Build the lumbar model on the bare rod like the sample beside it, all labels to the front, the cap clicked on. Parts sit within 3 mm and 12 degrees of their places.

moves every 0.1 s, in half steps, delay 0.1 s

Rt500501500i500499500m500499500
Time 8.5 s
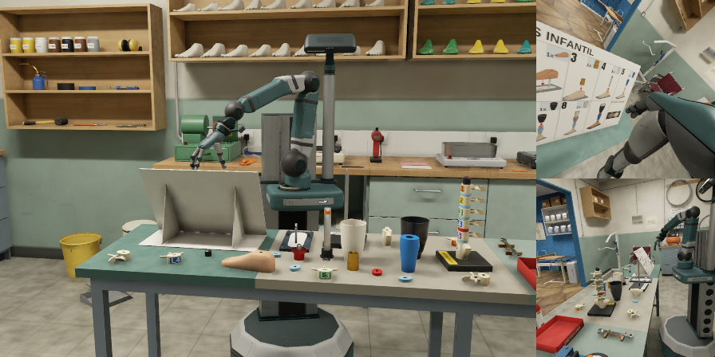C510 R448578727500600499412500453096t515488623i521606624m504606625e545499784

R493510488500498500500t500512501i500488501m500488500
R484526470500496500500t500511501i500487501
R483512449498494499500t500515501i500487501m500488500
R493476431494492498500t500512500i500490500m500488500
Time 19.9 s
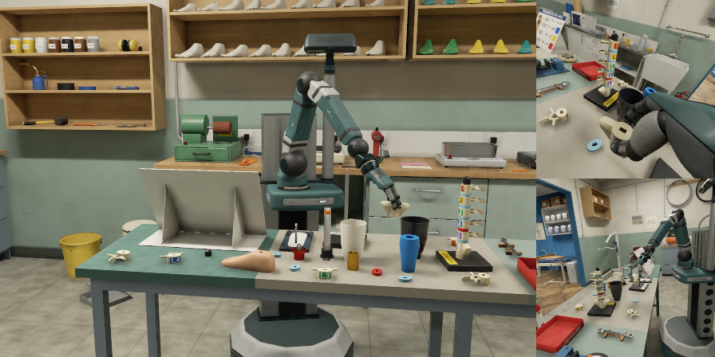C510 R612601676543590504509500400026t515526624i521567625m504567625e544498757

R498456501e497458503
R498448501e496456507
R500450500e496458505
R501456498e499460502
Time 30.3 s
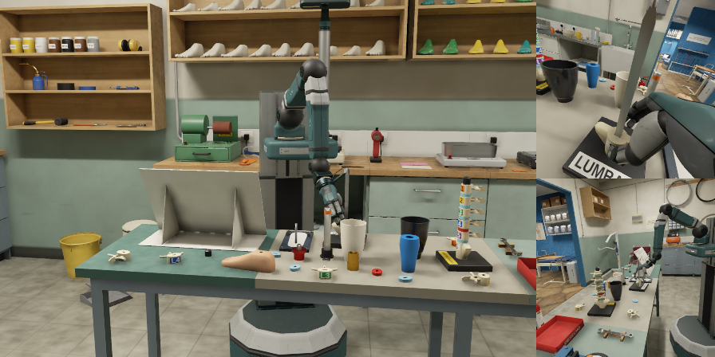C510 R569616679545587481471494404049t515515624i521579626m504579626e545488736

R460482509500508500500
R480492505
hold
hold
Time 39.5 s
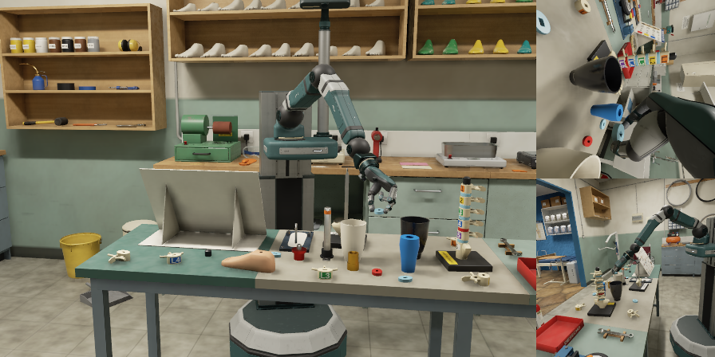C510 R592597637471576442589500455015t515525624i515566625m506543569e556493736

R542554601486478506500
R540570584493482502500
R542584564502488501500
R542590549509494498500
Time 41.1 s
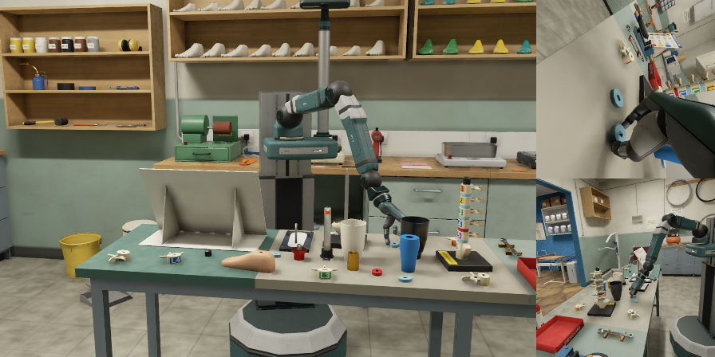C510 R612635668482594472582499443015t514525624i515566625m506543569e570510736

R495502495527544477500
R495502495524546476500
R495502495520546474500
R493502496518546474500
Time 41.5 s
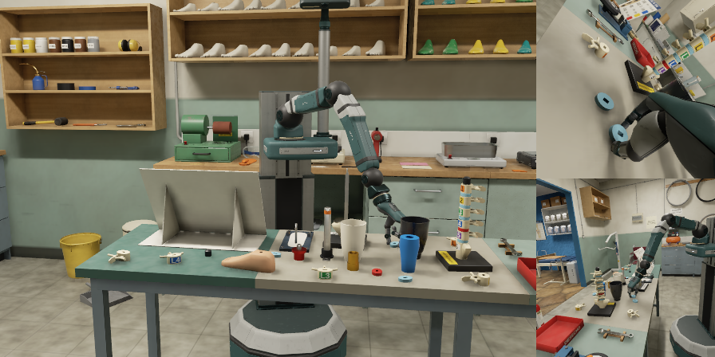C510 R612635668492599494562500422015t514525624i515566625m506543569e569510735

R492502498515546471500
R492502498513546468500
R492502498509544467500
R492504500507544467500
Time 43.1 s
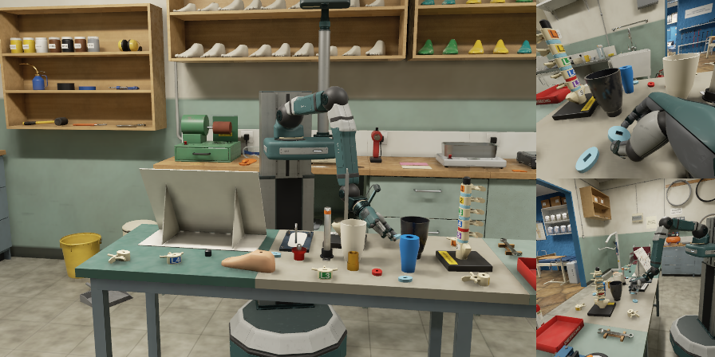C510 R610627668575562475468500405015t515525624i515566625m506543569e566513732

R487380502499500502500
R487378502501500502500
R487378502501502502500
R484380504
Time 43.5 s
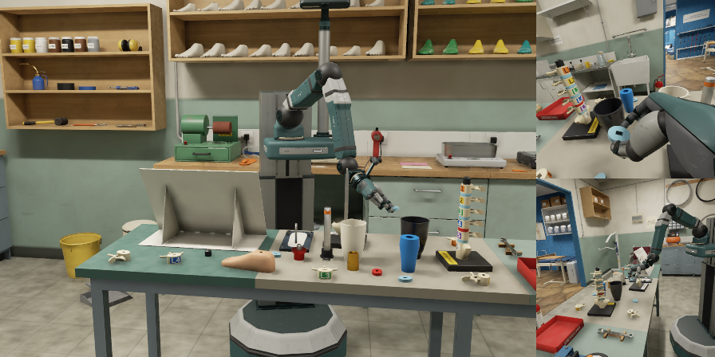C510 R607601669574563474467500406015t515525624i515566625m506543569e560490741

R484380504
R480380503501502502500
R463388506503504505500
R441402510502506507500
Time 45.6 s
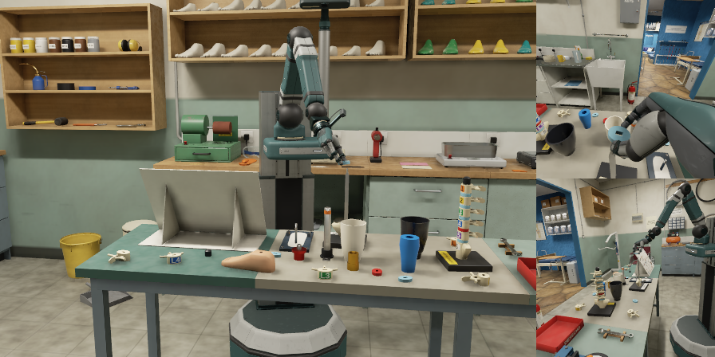C510 R567565677554581475458500409015t515525624i515566625m506543569e535456771

R511518505504490509500
R505522504499498502500
R501522502496508491500
R499520504495514482500
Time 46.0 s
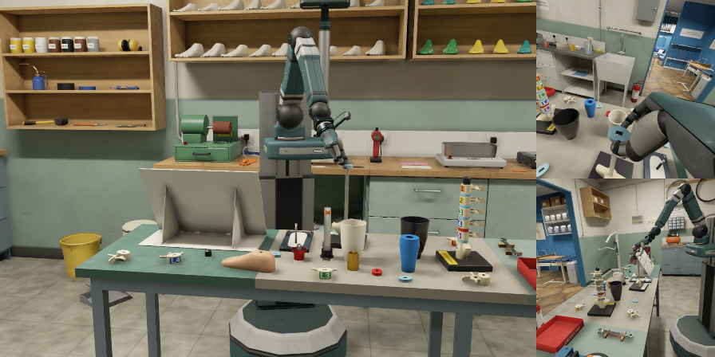C510 R569569679549585482466499406015t515525624i515566625m506543569e537457769

R498524501494512486500
R498532501496506493500
R500548500
R500562500
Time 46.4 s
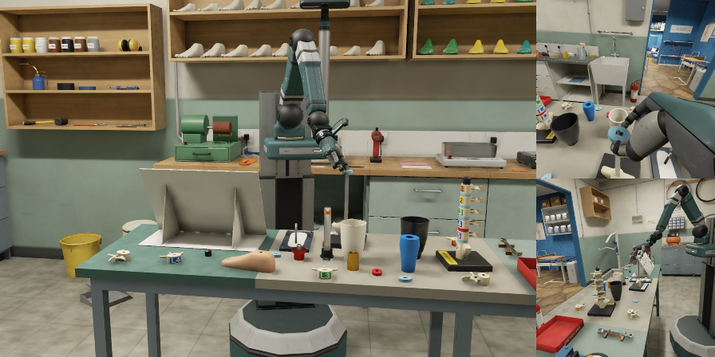C510 R569574679555579475459500409015t515525624i515566625m506543569e538460764

R500584500
R498600499
R500608500
R500606500
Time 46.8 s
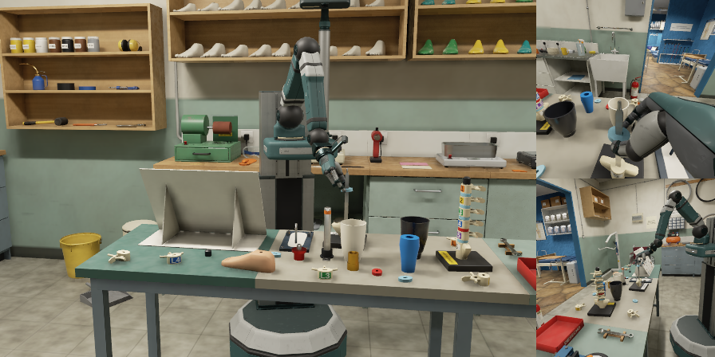C510 R569595679555579475459500409015t515525624i515566625m506543569e543475746

R498594501
R498578499
R498556499
R498536501
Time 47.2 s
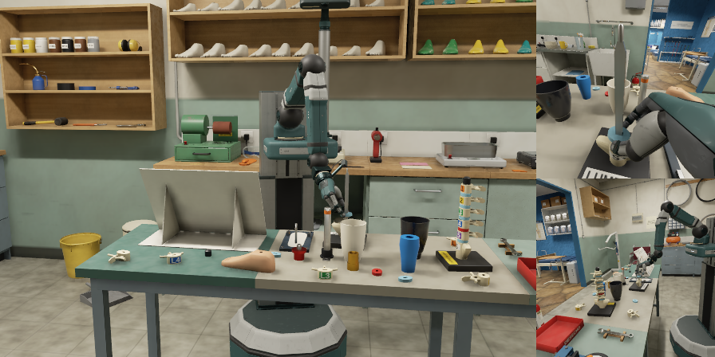C510 R569613679556579475459500409015t515525624i515566625m506543569e545487737

R498516501
hold
hold
Rt499502500i500497500
Rt500501500i500499500
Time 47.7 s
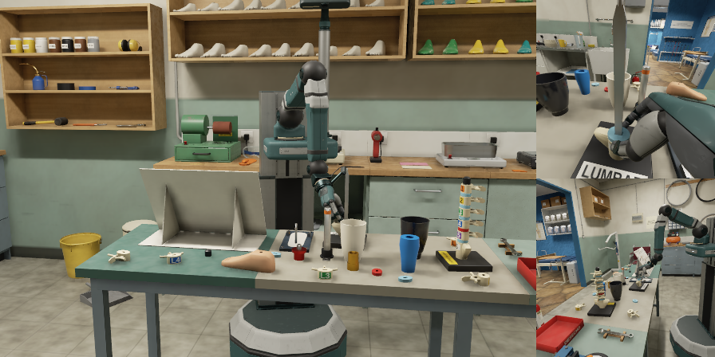C510 R569618679555579475459500409015t515525624i515566625m506543569e546491734

R500498500t500499500i500501500
Rt500497500i500503500
Rt500495500i500505500
Rt500492500i500509500m500500502
Rt500495500
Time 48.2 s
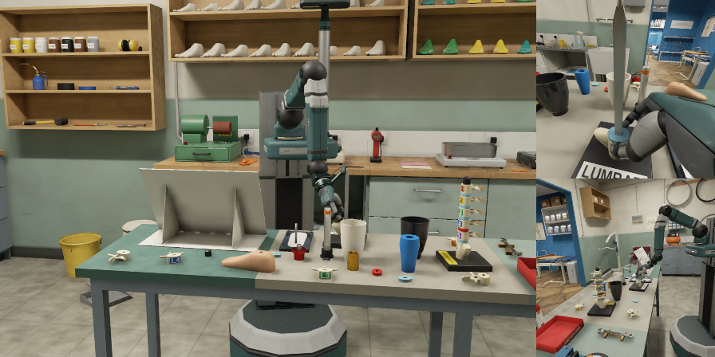C510 R569617679555579475459500409019t515522624i515569626m506543569e546491734

Rm500500502
Ri500501500m500500503
hold
hold
Rm500500501
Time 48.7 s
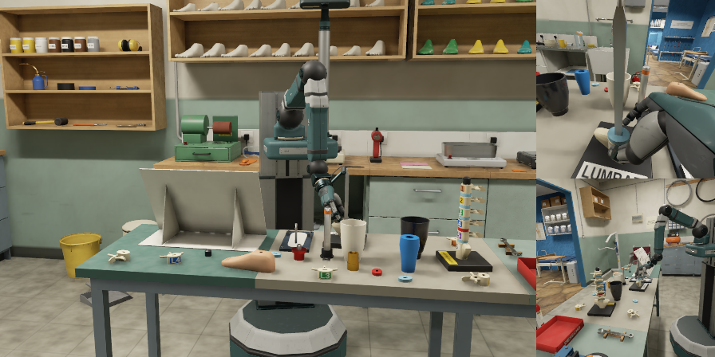C510 R569617679555579475459500409027t514517624i515576626m506543574e546491734

R500498500
R500490500
R495480503
R470470516502504501500
R448460531505508504500
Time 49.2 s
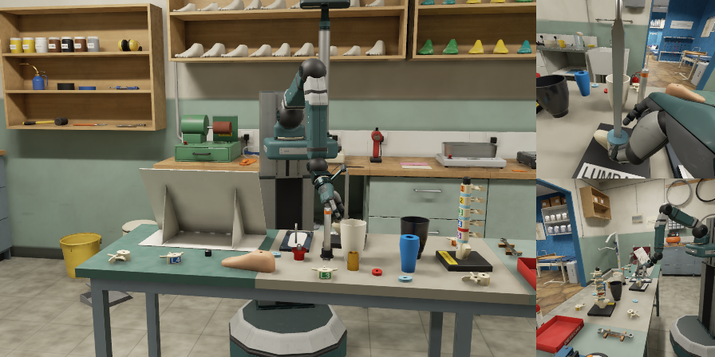C510 R568614680555579474458500409027t515517624i515576626m506543574e545489735

R448460552521500514500
R462464568536486527500
R475470574543474533500
R482474570543466533500
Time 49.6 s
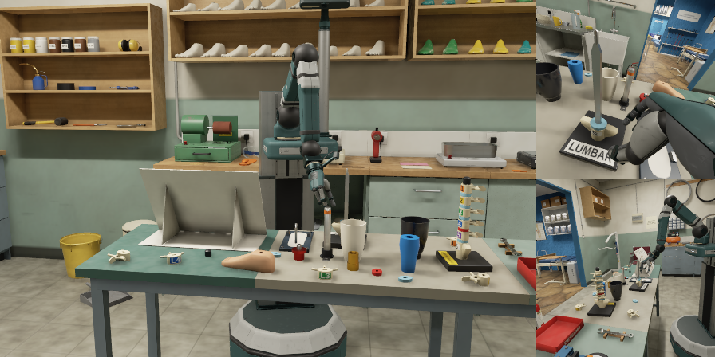C510 R558607692544589492461511408027t515517624i515576626m506543574e539475745

R487476561538458534500
R491480554532450532500
R496484545525444528500
R498486537518442524500
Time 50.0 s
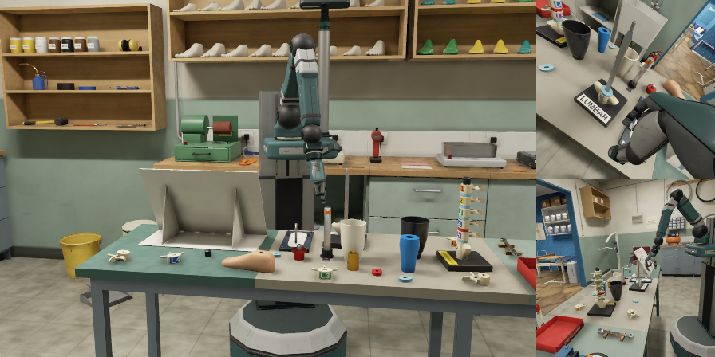C510 R554602708515595528492530405027t515517624i515576626m506543574e537464757

R497490532513444520500
R499492527510450517500
R500496515505470510500
R501498504503490503500
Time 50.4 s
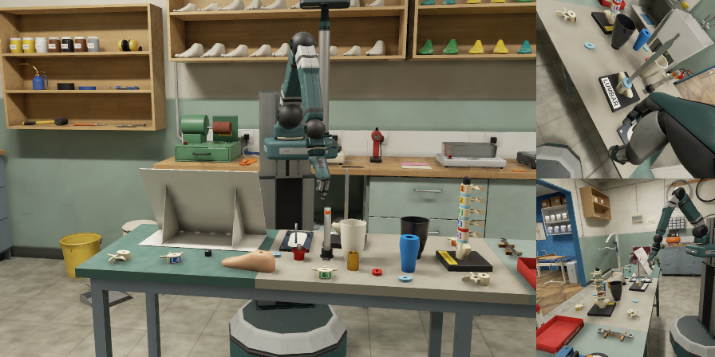C510 R552600713493593536520537409027t515517624i515576626m506543574e538463760

hold
hold
hold
B506500495
B517500488
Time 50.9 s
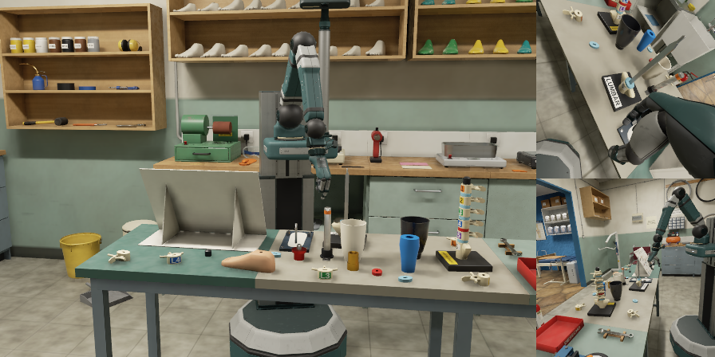C510 R552600714491593537521538410027t515517624i515576626m506543574e538463759

R501502496 B529499479
R500504494 B539499471
B548499465
B555498460
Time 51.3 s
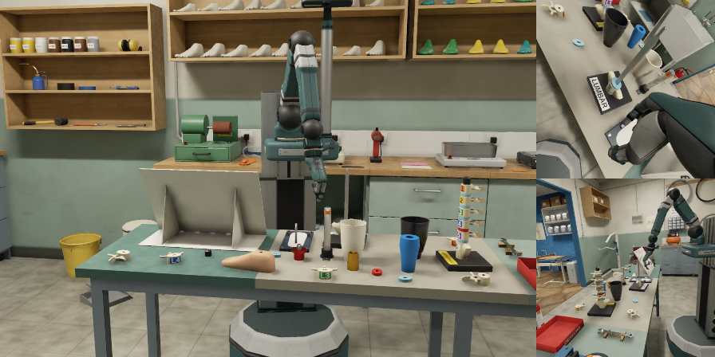C510 R546600698494593537515538408027t515517624i515576626m506543574e534463742

B561497455
R499500498 B564497454
B565497454
B564497455
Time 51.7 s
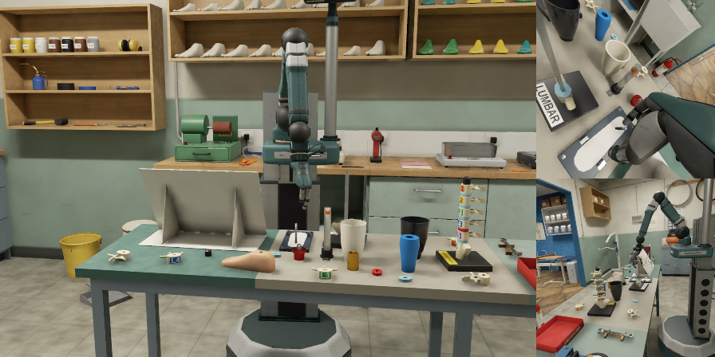C510 R532600673499593538503538407027t515517624i515576626m506543574e526463721

B560498457
B554498461
B547498465
B538499473
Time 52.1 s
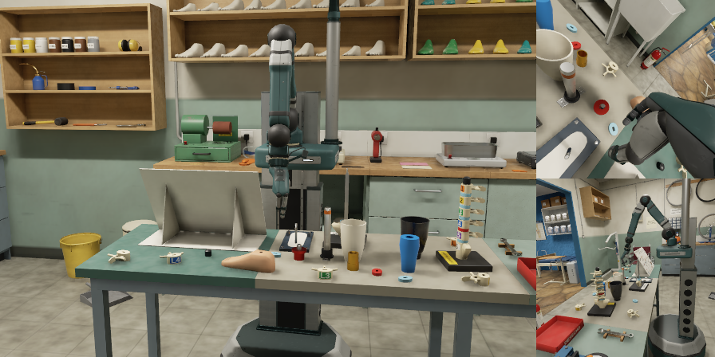C510 R513600647504593538491538408027t515517624i515576626m506543574e514463696

B527499482
B515499489
R503498505
hold
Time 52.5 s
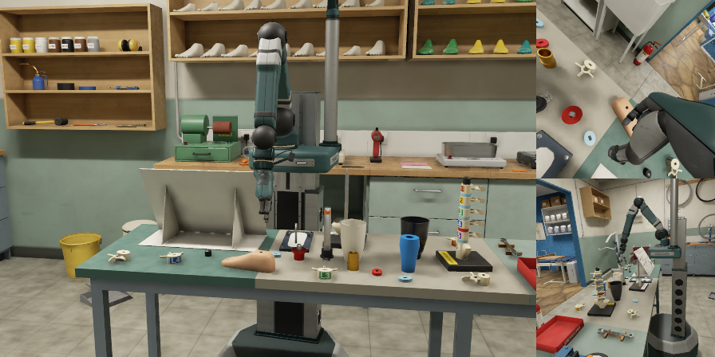C510 R503600635506593537485538409027t515517624i515576626m506543574e507463684

hold
R499500498
hold
hold
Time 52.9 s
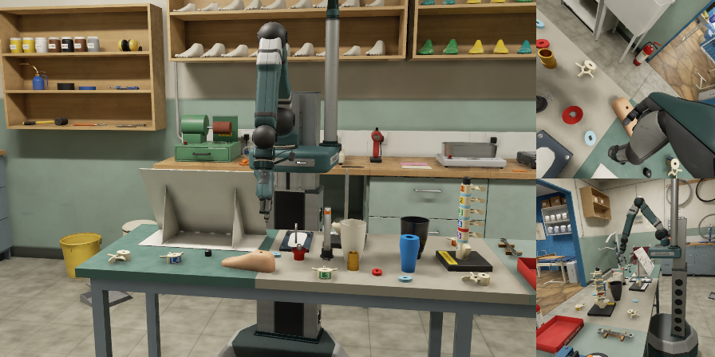C510 R503600636506593537485538409027t515517624i515576626m506543574e507463684

hold
R473504501500508500500t500491500i500509500 B500500500
R442508500500516500500
R413512500500524500500
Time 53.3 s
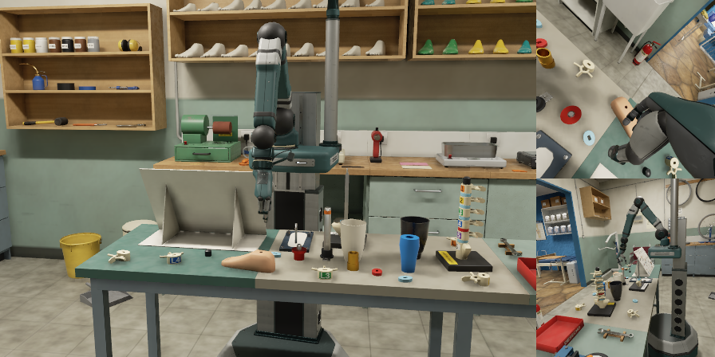C510 R501600636507593537483538409029t515516624i515577626m506543574e506463684

R393516503500530500500
R382518504500532500500
R376518504500530500500
R374520504499528502500
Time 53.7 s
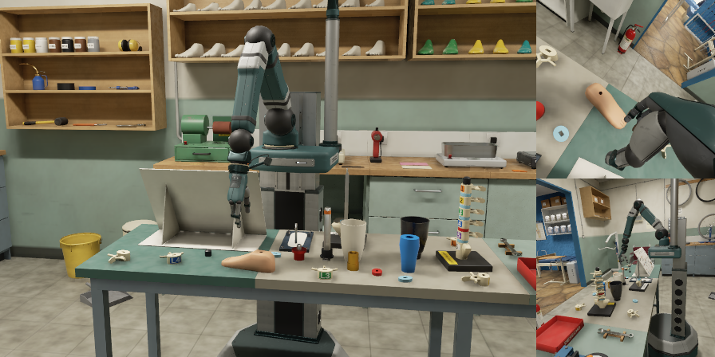C510 R477604636516592535462538416040t514508624i515585626m506543574e492468682

R374522505499528502500
R376524506499526502500
R376524504499524502500
R376524504499524502500
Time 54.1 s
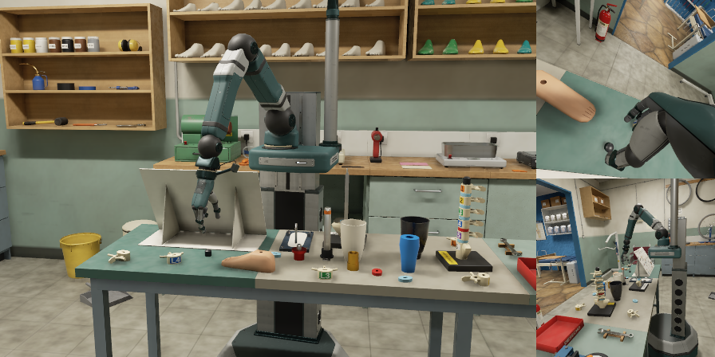C510 R451609636522592531446538425041t514508624i515585626m506543574e477475681

R377524507499522502500
R377526507499520502500
R378526505499518502500
R380526503499518502500
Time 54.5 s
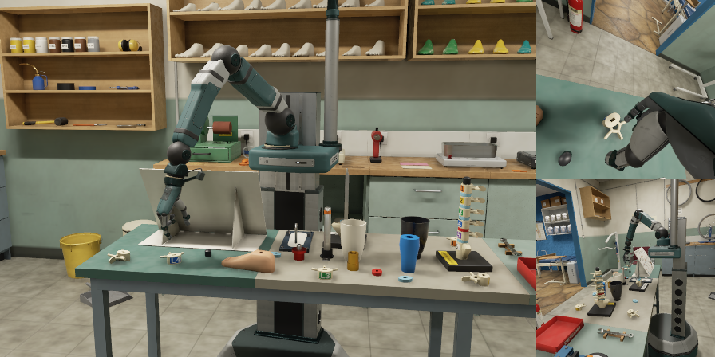C510 R429614636527592527435538434041t514508624i515585626m506543574e467483681

R380524503499516502500
R382524504499514502500
R387524503499514502500
R405520504499512502500
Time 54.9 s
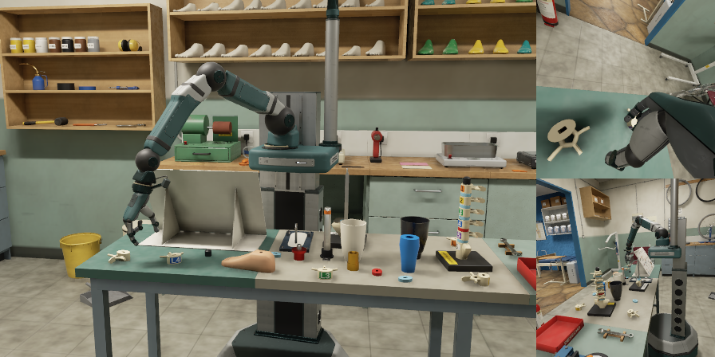C510 R403619637530592524428538442041t514508624i515585626m506543574e455497683

R426516504499508502500
R460508503
R487502501
hold
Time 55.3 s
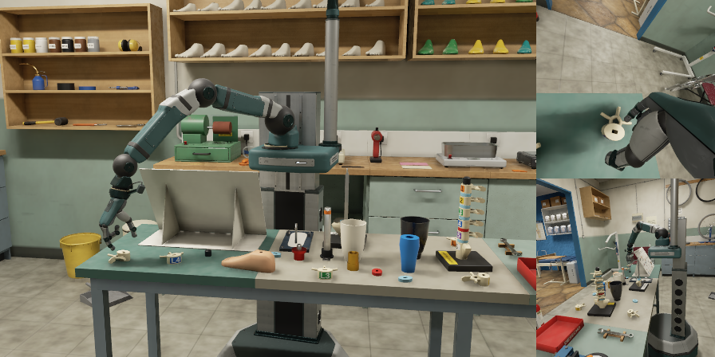C510 R387623637531592522424538447041t514508624i515585626m506543574e448508684

hold
hold
hold
hold
R487512488
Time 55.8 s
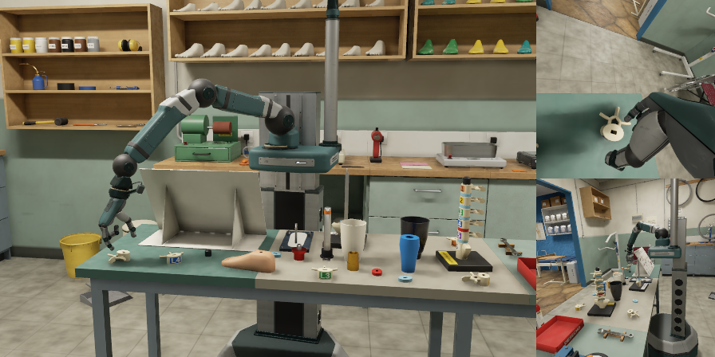C510 R387622637531593522424537447041t514508624i515585626m506543574e448508684

R477526479
R485538481
R500540485500498500500
R523524479499494502500
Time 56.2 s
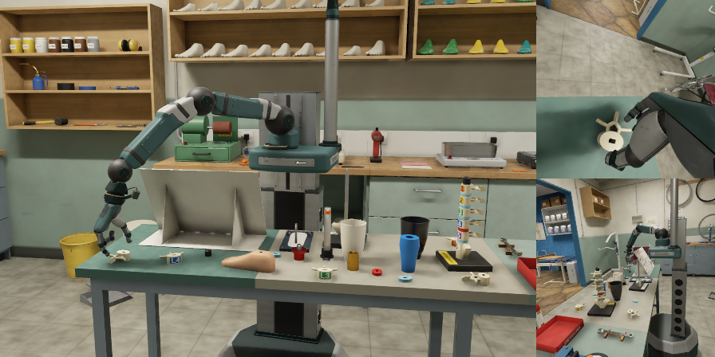C510 R384627634531593522424538447041t514508624i515585626m506543574e446516683

R539508474499492502500
R545500480500492500500
R543500489500494500500
R530498496
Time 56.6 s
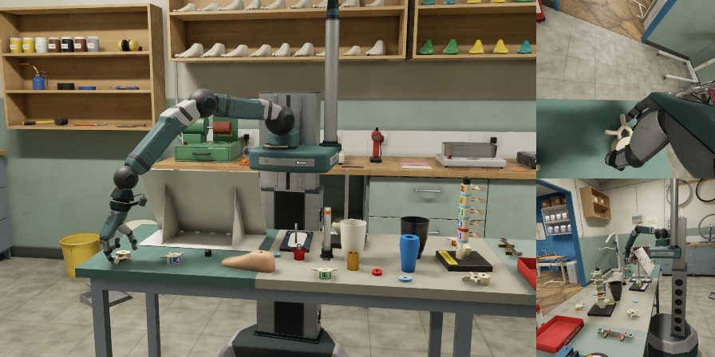C510 R391631630529593523427537443041t514508624i515585626m506543574e449516679

R519500499
R509498498
R501492498
R494474500
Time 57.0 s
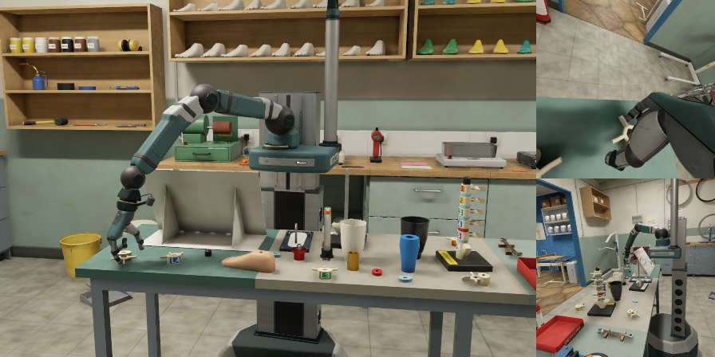C510 R395630629529593523428537442041t514508624i515585626m506543574e450512679

R488458505497502503500
R475462528485514515500
R464480554474526524500
R465502557474526526500
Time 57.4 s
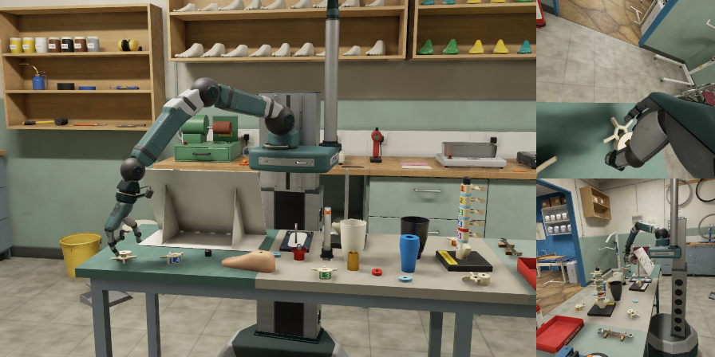C510 R392624631525595518423531444041t514508624i515585626m506543574e451506681

R471516544479518521500
R483514524490508512500
hold
R499502502
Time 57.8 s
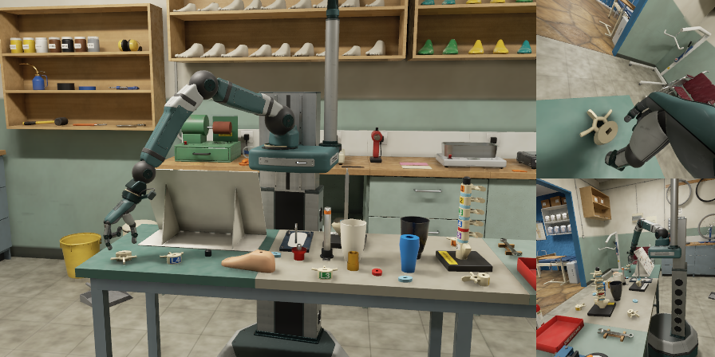C510 R386626640512599500413511452041t514508624i515585626m506543574e449501687

R500502500500500500500
R500500500
hold
hold
hold
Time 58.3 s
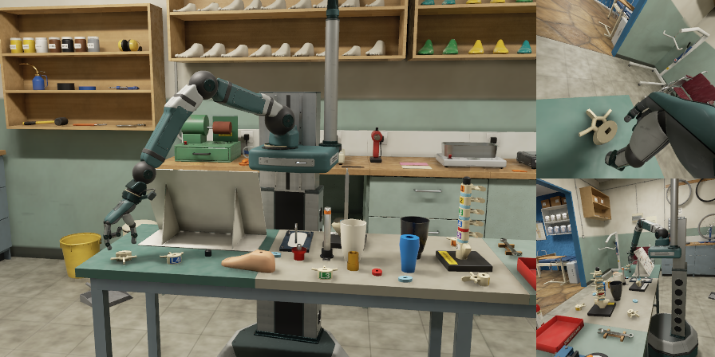C510 R386626640512599500413511452041t514508624i515585626m506543574e449502687

R508506486500496500500
R513512475500492500500
R512522479
R508530488500496500500
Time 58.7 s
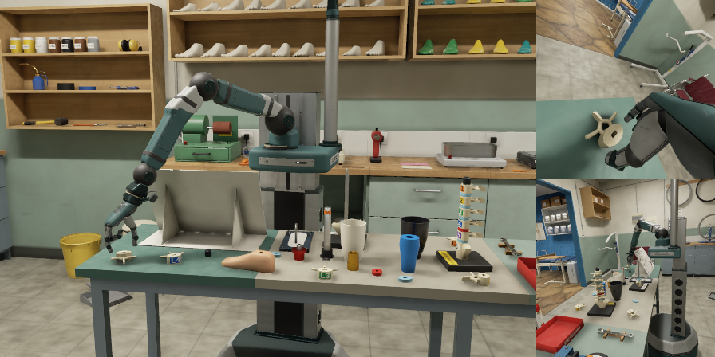C510 R388628636512599501415511449041t514508624i515585626m506543574e449504685

R504530495
R501526498
R500514500
hold
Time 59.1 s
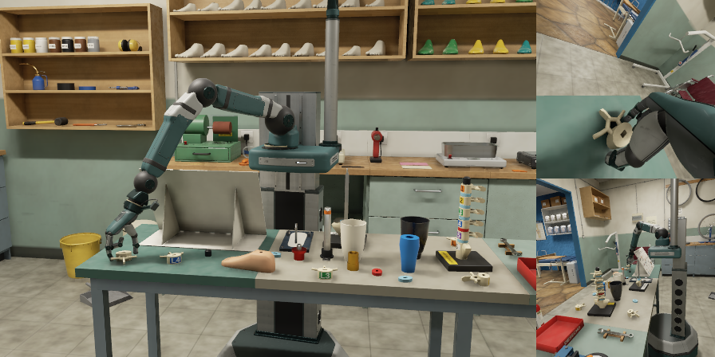C510 R388634636511599502415511448041t514508624i515585626m506543574e448508684

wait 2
Rt500505500i500496500
hold
R500500500i500496500
Rt500504500i500496500
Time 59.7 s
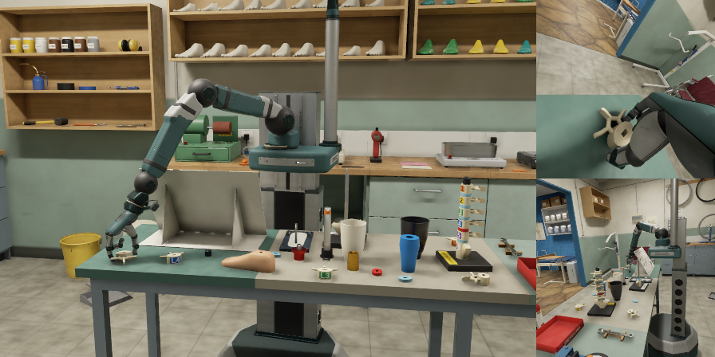C510 R388634636511599502415510448035t514512624i515581626m506543574e448508684

Ri500495500
Rt500503500i500495500
Rt501504500i500494500
Rt501504500i500494500
Rt501500500i500497500
